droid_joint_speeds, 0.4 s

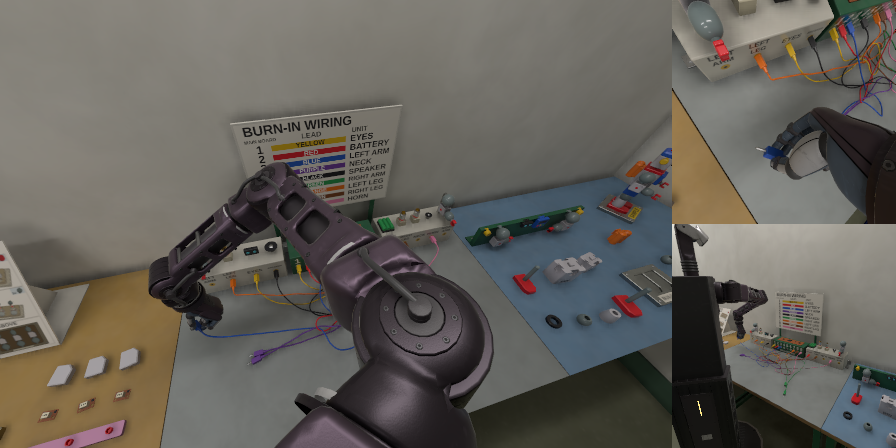R joints 80 33 -114 87 -96 63 -8, 498 -115 110, 22 53 -82, -36 -73 -58, 7, tips 12 28 104, 20 46 105, 5 49 105, -9 36 47, -18 35 42. Torso joints 751. Base. Head -60 46. Camera 92 -72 713, 35 -60 -72, -87 -50 0

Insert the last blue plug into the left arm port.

[-0.27, 0.28, 0.07, 0.15, -0.40, -0.70, 0.93, 1.00, 0.000, 0.000, 0.000, 0.000, 0.000, 0.000, 0.000, 0.000, 0.000, 0.000, 0.000, 0.000, 0.000, 0.000, 0.000, -0.001, 0.000, 0.000, 0.000, 0.00, 0.00]
